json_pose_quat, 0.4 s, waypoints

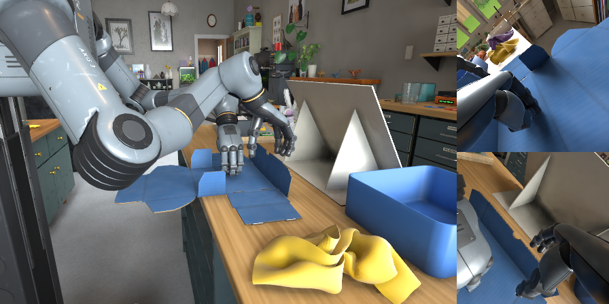R 536 -85 895, -6 -1 -100, 97 24 -6, 73, tips 17 2 124, 28 92 125, 6 91 125, -17 92 121. L 449 -1 816, 0 -1 -100, 5 100 -1, 0, tips 13 -46 119, 23 -45 122, 6 -54 123, -13 -51 121. Base. Camera 250 -754 1096, 25 93 -27, 96 -27 -1
{"right": {"position": [0.536, -0.085, 0.895], "rotation": [0.022, -0.614, -0.789, 0.021], "gripper": 0.073, "thumb": [0.017, 0.002, 0.124], "index": [0.028, 0.092, 0.125], "middle": [0.006, 0.091, 0.125], "ring": [-0.017, 0.092, 0.121]}, "left": {"position": [0.449, -0.001, 0.816], "rotation": [0.001, -0.024, -1.000, 0.006], "gripper": 0.000, "thumb": [0.013, -0.046, 0.119], "index": [0.023, -0.045, 0.122], "middle": [0.006, -0.054, 0.123], "ring": [-0.013, -0.051, 0.121]}, "base": [0.000, 0.000, 0.000]}

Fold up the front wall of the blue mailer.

{"right": {"position": [0.550, -0.094, 0.915], "rotation": [0.008, -0.513, -0.857, -0.039], "gripper": 0.096, "thumb": [0.017, -0.013, 0.122], "index": [0.029, 0.106, 0.124], "middle": [0.006, 0.107, 0.125], "ring": [-0.018, 0.106, 0.121]}, "left": {"position": [0.451, 0.004, 0.805], "rotation": [0.002, -0.023, -1.000, 0.000], "thumb": [0.021, -0.072, 0.104], "index": [0.022, -0.029, 0.113], "middle": [0.006, -0.046, 0.119]}}
